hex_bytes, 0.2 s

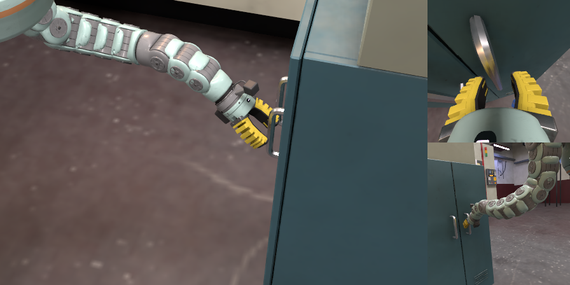R 121 1096 1013, 73 58 -36, -43 -1 -90, 42. Camera 1762, 1 75 67, 100 -1 0

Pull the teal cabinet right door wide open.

85F80988A81580B808FA9
